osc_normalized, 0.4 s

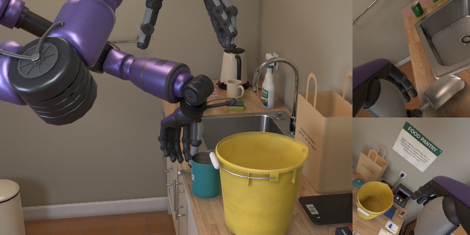R 713 -280 658, 0 0 -100, 100 0 0, 168, tips 26 -18 216, 37 182 218, 7 183 219, -22 184 213, -49 181 180. L 793 232 73, -2 -12 -99, 26 -96 11, 37, tips 26 -50 217, 37 -113 220, 7 -113 219, -22 -114 213, -48 -118 191. Camera 551 -1501 945, 11 92 -37, 99 -12 -1

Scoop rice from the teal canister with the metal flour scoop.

[0.000, 0.000, 0.000, 0.000, 0.000, 0.000, -1.00, 0.000, 0.000, 0.000, 0.000, 0.000, 0.000, 0.000, 0.000, 0.000, 0.000, 0.000, 0.000, 0.000, 0.000, 0.000, 0.006, -0.006, -0.091, -0.004, -0.010, 0.003, 0.57, 0.000, 0.000, 0.000, 0.000, 0.000, 0.000, 0.000, 0.000, 0.000, 0.000, 0.000, 0.000, 0.000, 0.000, 0.000]
